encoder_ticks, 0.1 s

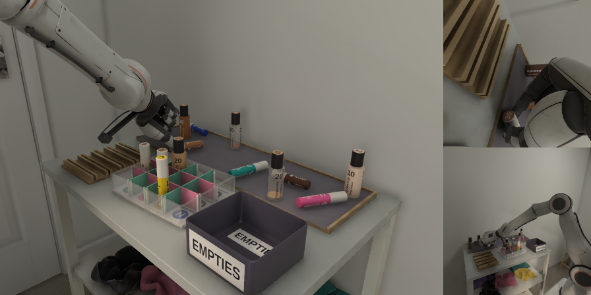R joints -19 19 107 83 8 -147, 731 231 830, 60 -24 -76, 37 93 1, 5, tips 22 47 176, 22 85 178, 9 62 95, -14 58 85, -30 58 76. Torso joints 348. Base. Camera 115 -455 1200, 71 60 -38, 65 -76 1
1837,2270,3269,2991,2142,377,5,22,47,176,22,85,178,9,62,95,-14,58,85,-30,58,76,348,0,0,2048

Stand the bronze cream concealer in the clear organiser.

1838,2263,3267,2927,2144,440,0,23,58,173,24,75,175,9,62,92,-14,58,82,-30,58,73,348,0,0,2048
